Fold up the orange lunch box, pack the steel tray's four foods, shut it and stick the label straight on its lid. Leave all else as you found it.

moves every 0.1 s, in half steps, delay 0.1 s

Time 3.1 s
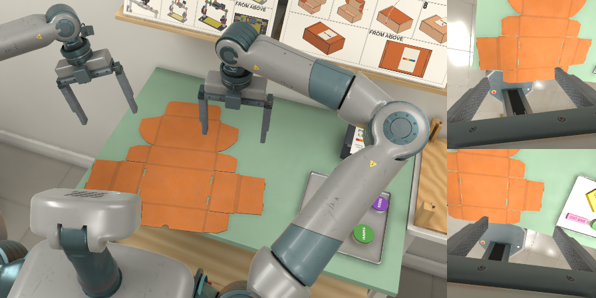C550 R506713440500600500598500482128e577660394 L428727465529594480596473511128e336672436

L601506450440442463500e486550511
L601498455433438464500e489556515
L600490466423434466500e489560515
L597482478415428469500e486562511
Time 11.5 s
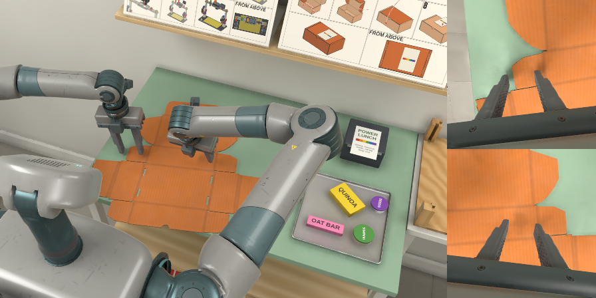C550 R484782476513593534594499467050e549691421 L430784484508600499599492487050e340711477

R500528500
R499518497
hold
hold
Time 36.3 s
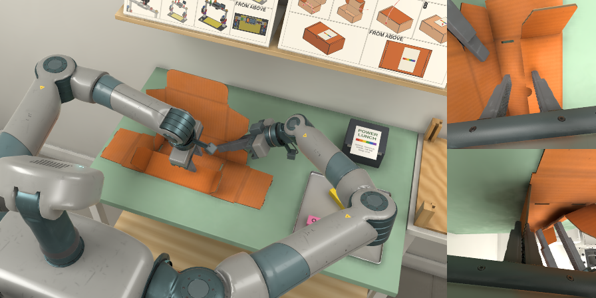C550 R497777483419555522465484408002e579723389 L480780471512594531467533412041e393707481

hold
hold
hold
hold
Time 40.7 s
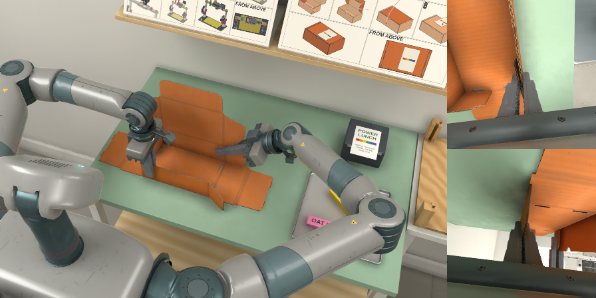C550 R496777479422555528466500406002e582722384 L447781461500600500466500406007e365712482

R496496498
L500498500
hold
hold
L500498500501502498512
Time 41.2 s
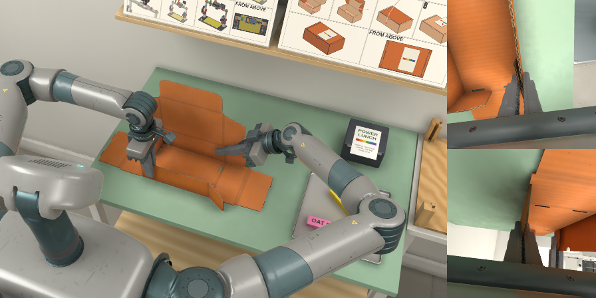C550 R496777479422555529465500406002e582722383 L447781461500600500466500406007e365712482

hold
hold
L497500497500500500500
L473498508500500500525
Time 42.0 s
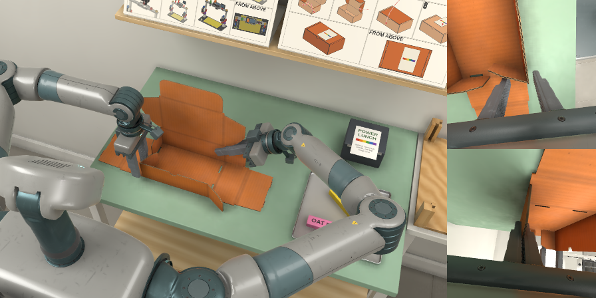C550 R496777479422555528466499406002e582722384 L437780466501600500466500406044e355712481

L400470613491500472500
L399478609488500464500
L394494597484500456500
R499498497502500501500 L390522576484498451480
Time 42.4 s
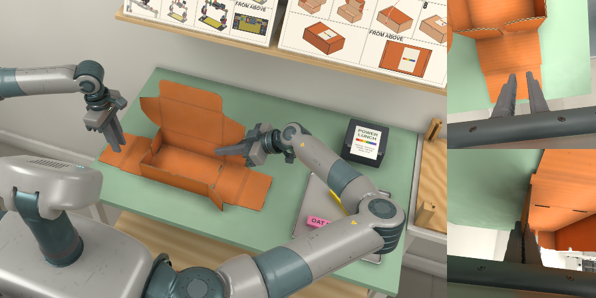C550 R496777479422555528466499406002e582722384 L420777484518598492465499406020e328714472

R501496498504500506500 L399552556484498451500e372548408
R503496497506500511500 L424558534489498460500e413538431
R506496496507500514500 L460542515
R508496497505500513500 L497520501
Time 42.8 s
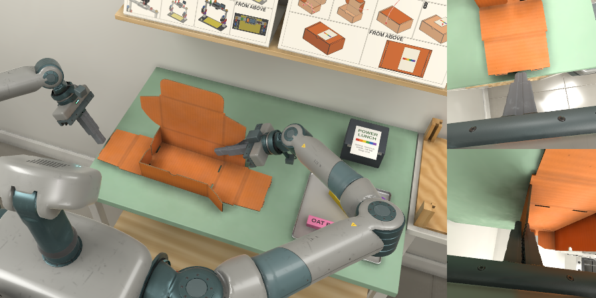C550 R496776479420552529466500406002e583723383 L405784493542589484466499406000e307721458

L524504491
L532492488
R501500498 L527476488500500500500
R499502497503500499500 L525454489501500503500
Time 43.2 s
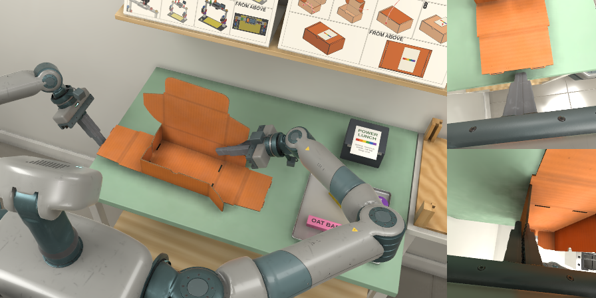C550 R496776479418549530466499406002e583726381 L407785492544588484466500406000e306722457

R496502498500500496500 L525434487502500505500
R496504500500500491500 L537420486503500508500
R491502500498500490500 L551414479504500511500
R491500500498500490500 L566418475e556462542
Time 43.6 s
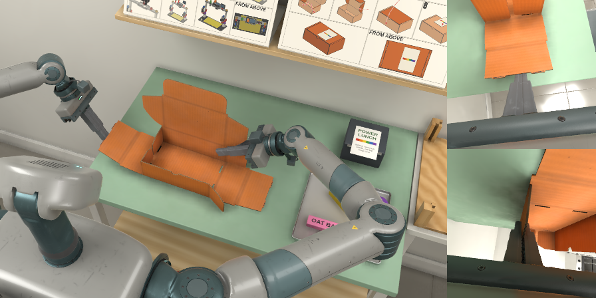C550 R497776479420552529466500406002e583725382 L412775490541590485466500406000e308719459

R491498500e494486513 L575426470e563462545
Re496494509 L582440468493482506500e565458542
L583456467478448510500e567458541
L585468466464416512500e564466537
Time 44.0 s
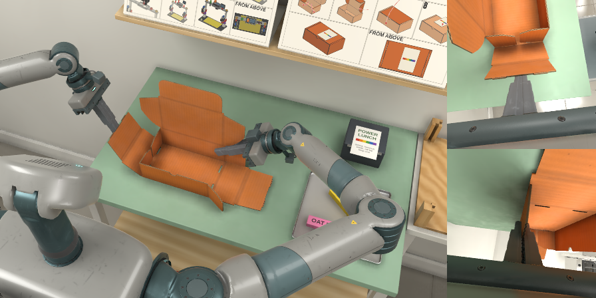C550 R496777479422555528466500406002e582722384 L424764486538591486471498404000e317713466

L585478466455396513500e568468534
L584486467450386513500
L569500472446380513500
L555514479442376513540
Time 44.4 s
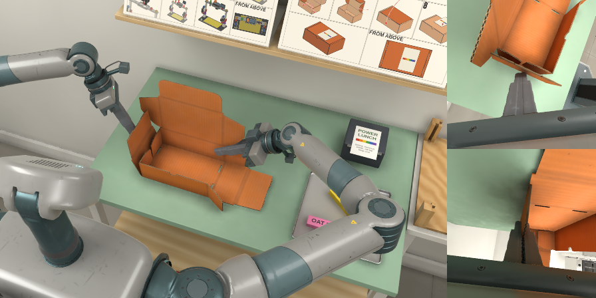C550 R496777479422555528466500406002e582722384 L437761481539591486527474407000e327707471

L543532482440374513500
L538542484443384510540e520512509
L538538484460418506540
L538534484477456503525
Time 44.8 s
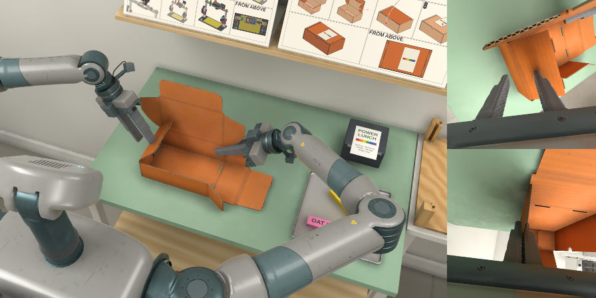C550 R496777479422555528466500406002e582722384 L445766478543589485578455457063e332707474

L536534483491484505500
L530540487500494509486
L519542491504498515500
L507544494509500519496
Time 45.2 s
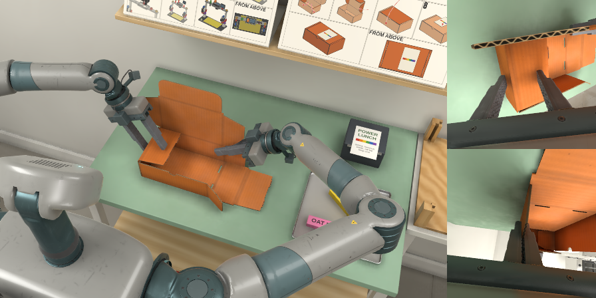C550 R495777479422555528466500406002e582722384 L451771476542590485584456469059e337709476

L499540497511500525500
L496540498512500532492
L493538501514500537500
L490538502514500541490
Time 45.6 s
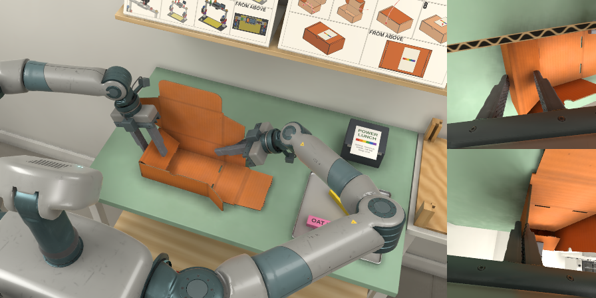C550 R496777479422556528466500406002e582721384 L450778476528595490590470468048e345707478

L485534504514500541500e589472515
L485532504514500537490e580474511
L482520505513500530490
R496498498 L483510503510500522490
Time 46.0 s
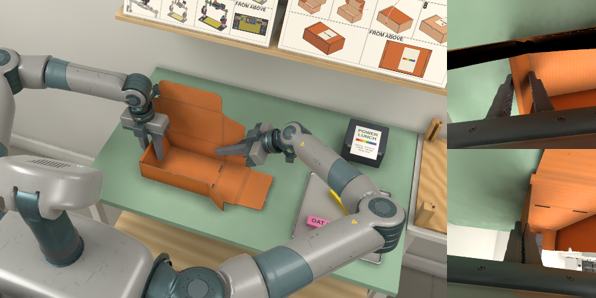C550 R496777479422556528466500406002e582721384 L448783477506600498594494466029e359702481

L482500505506500516500
L481498504504500511490
L482496505502500510490
L486498502502500505490
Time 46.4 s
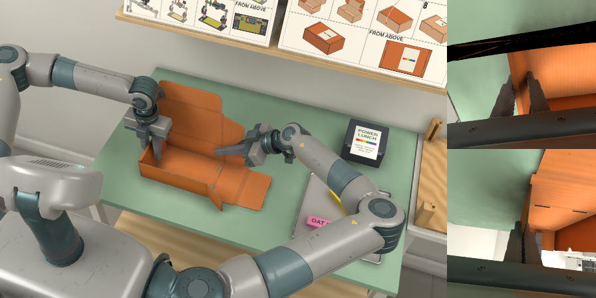C550 R495777479422555529466500406002e582722384 L447783478499600501594501466020e364700481

L488498501502500505490
L491500500502500505492
hold
L496500498
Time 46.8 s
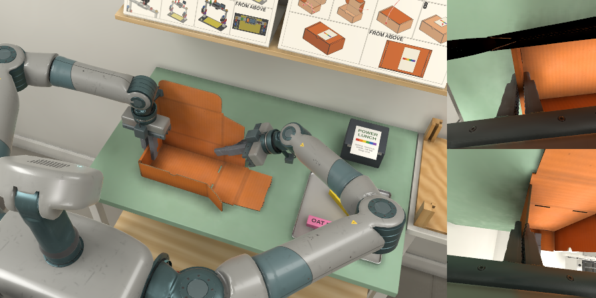C550 R495777479422555529466500406002e582722384 L446783478499600501594502466009e363699481

L496506498
L499514497500500504497
L499520497500500504504
L499526497
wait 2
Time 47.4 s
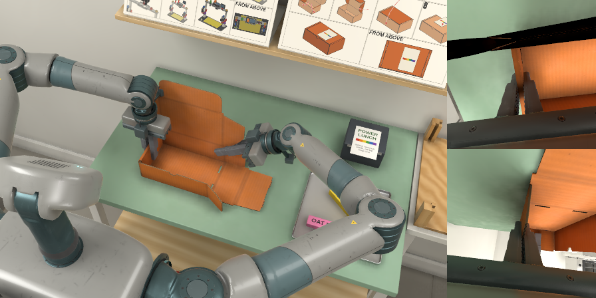C550 R496777479422555529465499406002e582722384 L446783478499600501594502465009e363700481

hold
hold
hold
R498496499502500501528
hold
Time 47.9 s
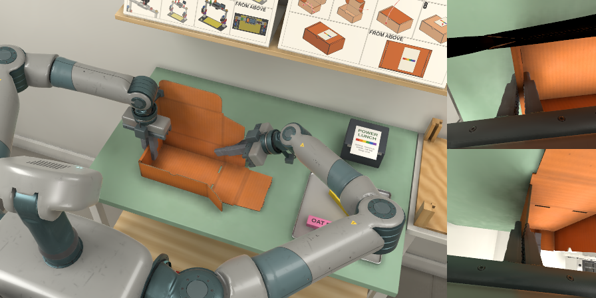C550 R496777479422555529465500406002e582722384 L446783478498600501594502465009e364700481

hold
hold
R512500497498500495526
R559500480491498476500
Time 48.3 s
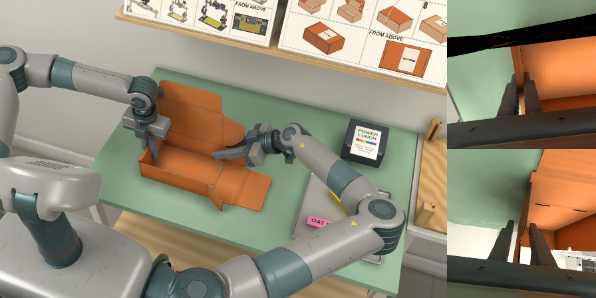C550 R495776479422555529465500406030e582722384 L446783478498600501594502465009e364700481

R608498458482498457500
R639496437477500444500e518392464
R635496418475500439500 Le514508502
R586500389477500439500e513398456
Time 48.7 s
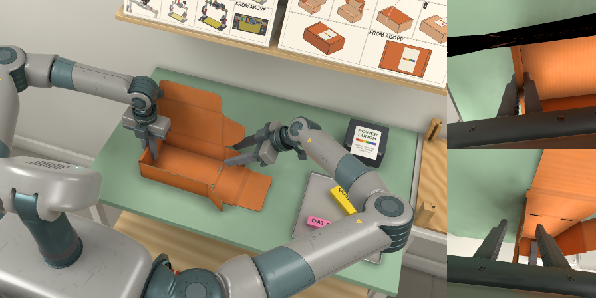C550 R508776474433570524466500406056e585712380 L446783478498600501594502465009e364700481

R528502363479500445474e511412455
R486508345481500448500e506426461
R462508339484500451500e497430477
R449510339484498458500e492440492
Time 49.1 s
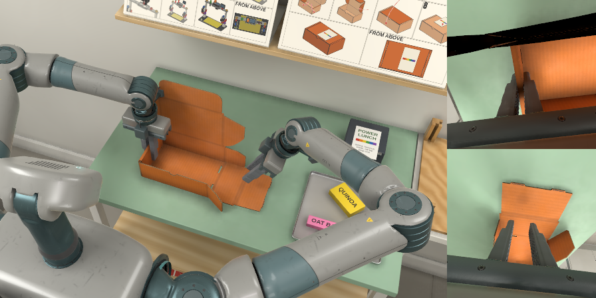C550 R517777454458589515465499406030e587697372 L446783478498600501594502466009e364700481

R439510342483498464500e487448510
R434512342483498469500e478454530
R424512359484498473500e465458559
R398510424488500482500e438460610
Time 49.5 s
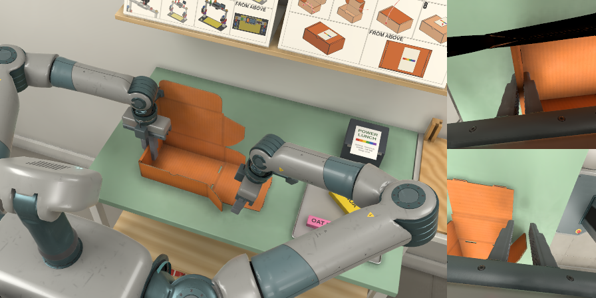C550 R509778429478597507466500406030e585688372 L446783478498600501594502466009e364700481

R389506499e419470639
R432504555e439486604
R493504580497498501540e473502547
R539502589499500502540
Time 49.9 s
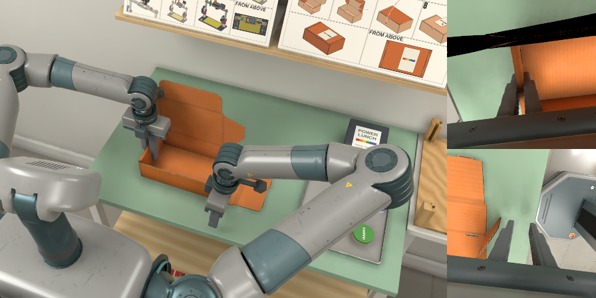C550 R494780423487599503465498406030e575682389 L446783478499600501594502465009e364700481

R552502591499500502534
R531502588
R499502581
R462500566
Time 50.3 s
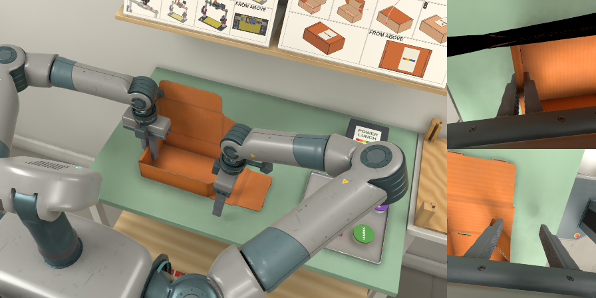C550 R500780437486599501466497406072e575684391 L446783478498600501594502465009e364700481

R432500549e445494570
R418500532e438490571
R417500520e441490564
R436498511
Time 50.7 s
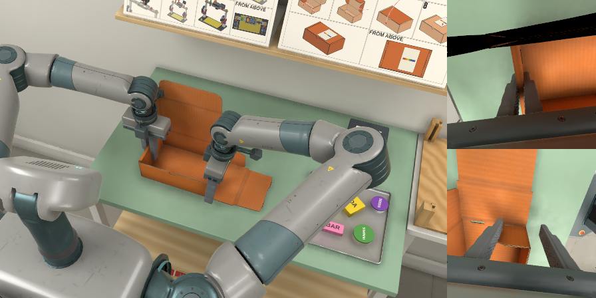C550 R492781447486599501466497406072e567684401 L446783478498600501594502465009e364700481

R459498508502500501460
R481500504502500501460
R493500501502500501460
R498500499500500500463
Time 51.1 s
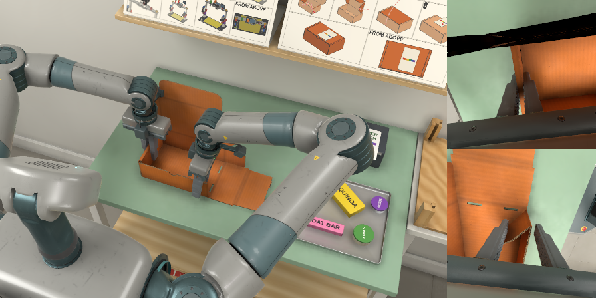C550 R483780448486599502466497406037e561683407 L446783478499600501594502465009e364700481

hold
hold
hold
hold
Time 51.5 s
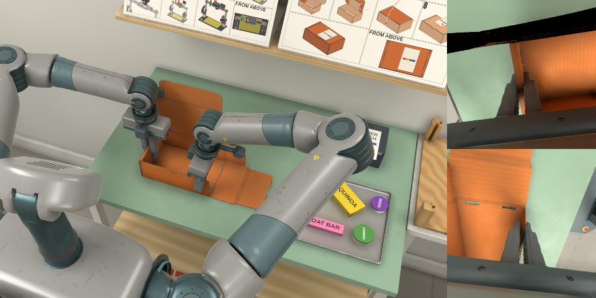C550 R483780448487599504465499406007e561683408 L446783478499600501594502466009e364700481

R500498500497498501517
hold
hold
hold
R511500494500500500531
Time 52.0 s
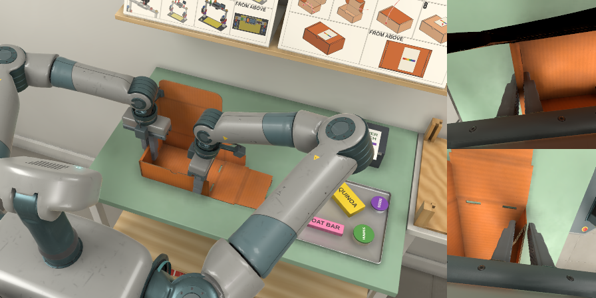C550 R483780449486599503466498406025e561683408 L446783478499600501594502466009e364700481

R560500478
R611498471502500505500e583514406
R644488491508500521500
R652480528516500538500
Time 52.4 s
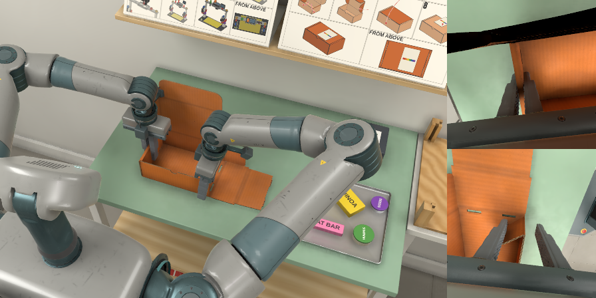C550 R490780446486599503466498406056e567684401 L446783478499600501594502466009e364700481

R642478569522502549500
R632478602525502553500
R613484631526500549500
R593490651524500539500e502574514
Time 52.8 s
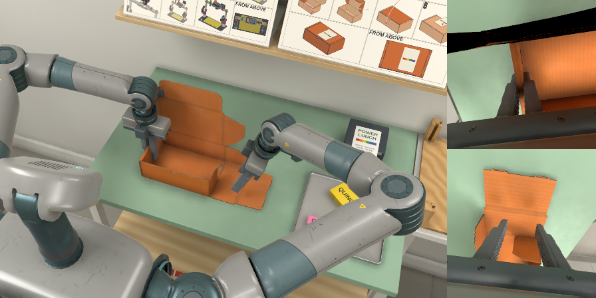C550 R513777454463592512466499406056e584695378 L446783478499600501594502466009e364700481

R573494666517500525500e471550570
R539496664511500516500
R463496628512500523500
R400498574514500532500
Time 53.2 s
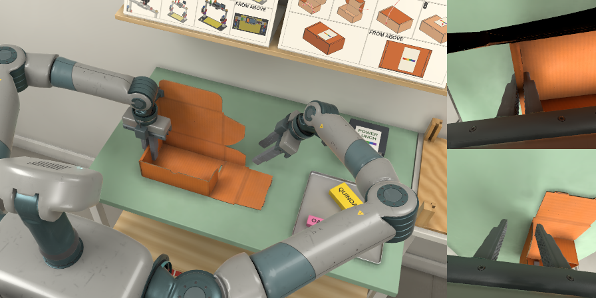C550 R527776479446582521466502406056e582706384 L446783478499600501594502466009e364700481

R390502497512500527500
R413502440
R428500416506500511500e531504444
R424500425508500517500
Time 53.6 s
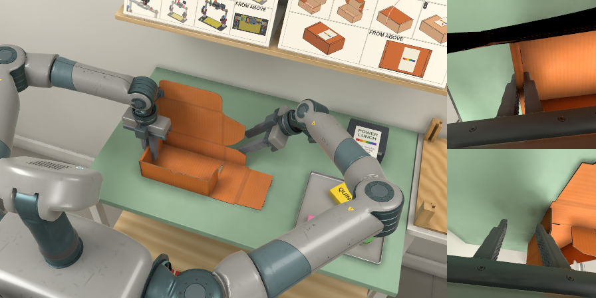C550 R514776485436572525466502406056e581712387 L446783478499600501594502466009e364700481

R404500460511498529500
R398500492512498538500
R417500509510498533500
R448498514507500523460
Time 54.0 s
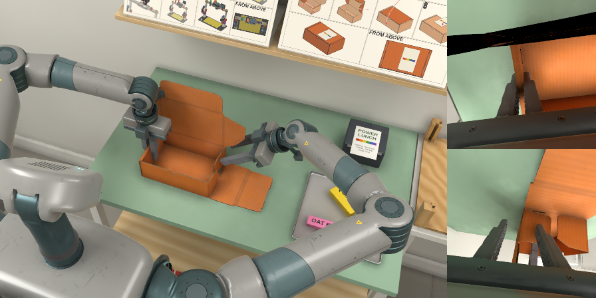C550 R500776476427562529466503406056e584717381 L446783478498600501594502465009e364700481

R474498508504500511460
R488498503502500505460
R496500500501500503474
R498500499500500500500
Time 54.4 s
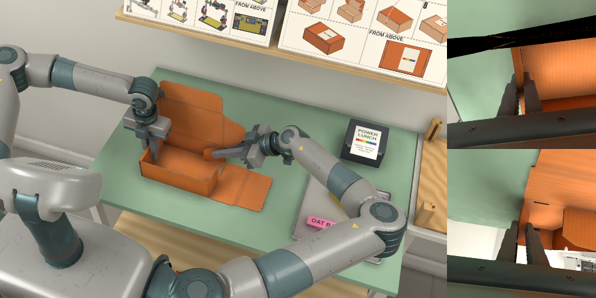C550 R494776478421554530466503406016e583723382 L446783478499600501594502465009e364700481

hold
hold
hold
hold
L496518498500498504519
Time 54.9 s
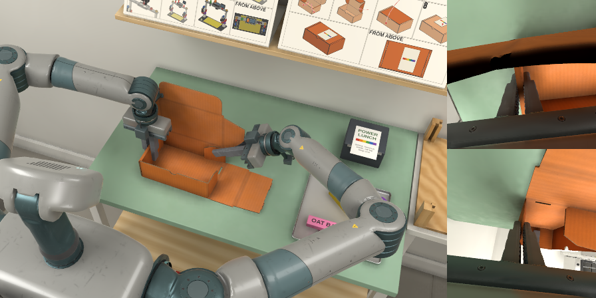C550 R494776478421554530466502406007e583723382 L446783478499600501594502465009e364700481

L496506498
L497490497
L501440498503498503500
L499404497504500506500
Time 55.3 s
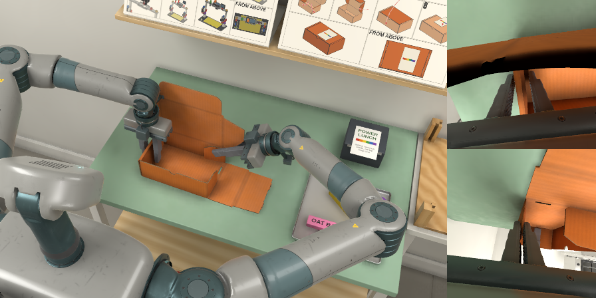C550 R494776478421554530466502406006e583723382 L446784478497600501594503465028e365700481

L496386498504500511500
L490388502506500516500
L478422506507500518500e526440490
L467462510507500518500
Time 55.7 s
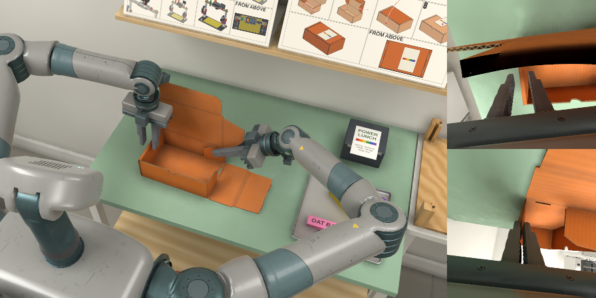C550 R494776478421554530466502406006e583723382 L445767478491600504593510466028e367690480

L470504509
L480530506503500508500
L490542502
L496542498
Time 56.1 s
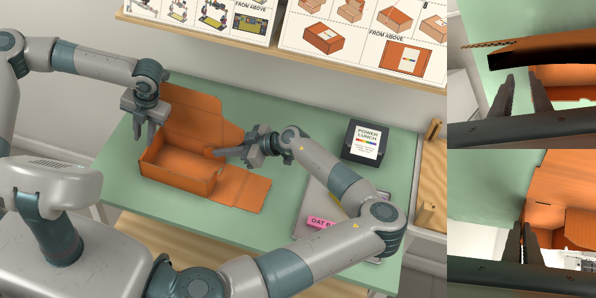C550 R494776478421554530466502406006e583723382 L441767480484599506592517466028e368687479

L499530497
hold
L496528498
hold
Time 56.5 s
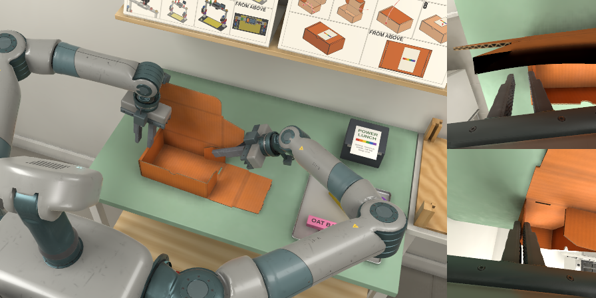C550 R494776478421554530466503406006e583723382 L442768479484599507593517466027e369688480

hold
hold
hold
hold
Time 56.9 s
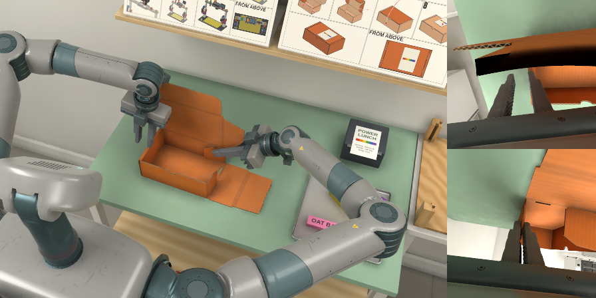C550 R494776478421554530466503406006e583723382 L442768479484599506593517466027e369688480

hold
L511506494494500489509
L525492489490500478500
L531516485489500471500
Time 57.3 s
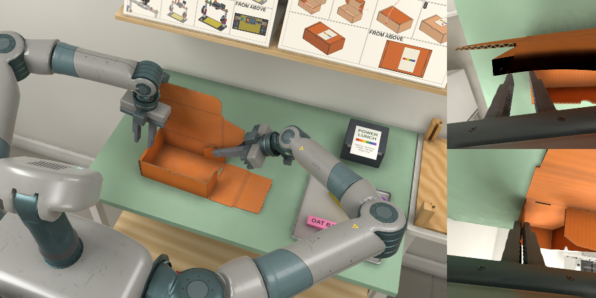C550 R494776478421554530466503406006e583723382 L443768479487599505593514466035e368689480

R497500501500500500513 L522538490491500476500
R498500499 L508542492
R507498494500500496520 L503530497497500492464
R554498471492502474500 L499514497500500496500
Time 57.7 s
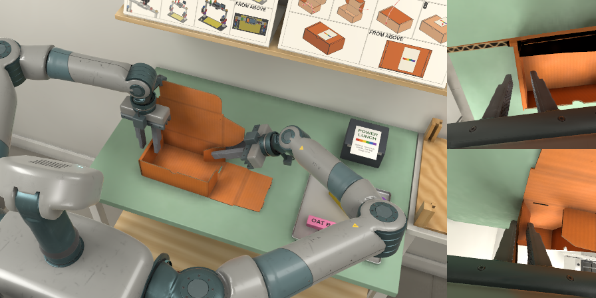C550 R494776478421554530466502406034e583723382 L446773478499600500594501465033e363695480

R607498442483502453480
R632496405480502447500e531398435
R631496377480502452472e534412408
R627500362481500459500e534438393 Le504498500
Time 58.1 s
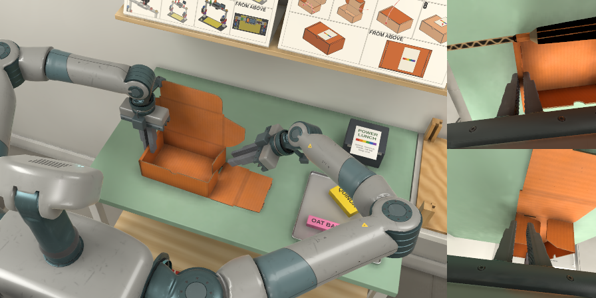C550 R509776468435572525466502406005e586712377 L446774478500600500594500465008e362696481

R624512363481500463500e530464393
R623538390483500469500e522488416 L496504500500498496500
R612562420485500474500e514504445 L493502501498498490500
R575558454490498483500e506510476 L492502503496498485500
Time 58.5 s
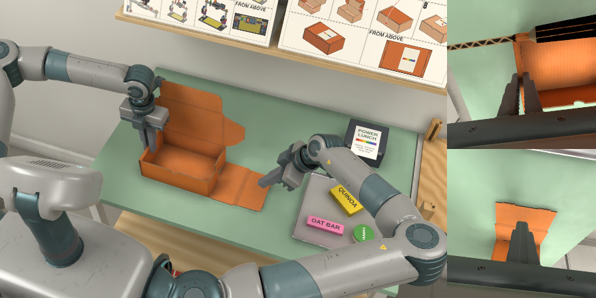C550 R530779448451585519465501406000e592704359 L446774478501600499594499465008e361695480

R533536480e500506500 L492502503496500485500
R495514498 L493502501497500488500
R473500508499500497500
R469484510
